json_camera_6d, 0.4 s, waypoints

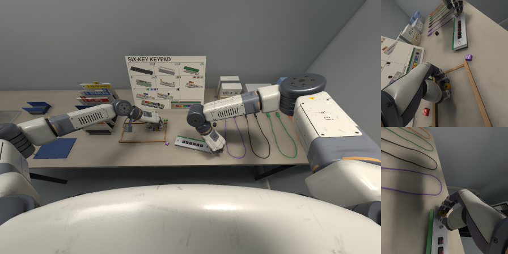R 118 99 631, 0 53 85, 82 49 -31, 12, tips 15 34 124, 24 60 125, 6 60 125, -10 43 56, -22 41 51. L -193 9 716, 0 53 85, -97 22 -14, 15, tips 15 -31 125, 24 -62 126, 6 -60 125, -10 -40 66, -21 -39 59. Base. Head 0 58. Camera 628, 0 -53 -85
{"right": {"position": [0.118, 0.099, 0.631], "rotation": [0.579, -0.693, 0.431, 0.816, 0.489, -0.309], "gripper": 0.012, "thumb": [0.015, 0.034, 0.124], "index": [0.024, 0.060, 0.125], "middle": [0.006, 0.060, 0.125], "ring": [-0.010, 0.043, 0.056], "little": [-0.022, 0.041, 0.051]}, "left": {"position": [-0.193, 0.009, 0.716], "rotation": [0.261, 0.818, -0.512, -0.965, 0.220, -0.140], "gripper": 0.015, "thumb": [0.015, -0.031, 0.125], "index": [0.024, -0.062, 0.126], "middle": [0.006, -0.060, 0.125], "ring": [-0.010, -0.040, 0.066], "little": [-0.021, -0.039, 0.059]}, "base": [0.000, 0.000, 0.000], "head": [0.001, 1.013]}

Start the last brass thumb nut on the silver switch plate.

{"right": {"position": [0.118, 0.099, 0.632], "rotation": [0.579, -0.693, 0.431, 0.816, 0.490, -0.308], "gripper": 0.000, "thumb": [0.016, 0.046, 0.120], "index": [0.022, 0.052, 0.122], "middle": [0.005, 0.054, 0.122], "ring": [-0.010, 0.043, 0.056], "little": [-0.021, 0.040, 0.052]}, "left": {"position": [-0.193, 0.008, 0.714], "rotation": [0.262, 0.816, -0.515, -0.965, 0.221, -0.140], "gripper": 0.000, "thumb": [0.016, -0.048, 0.119], "index": [0.023, -0.056, 0.123], "middle": [0.006, -0.053, 0.122], "ring": [-0.010, -0.040, 0.061], "little": [-0.020, -0.039, 0.056]}, "base": [0.000, 0.000, 0.000], "head": [0.015, 1.011]}
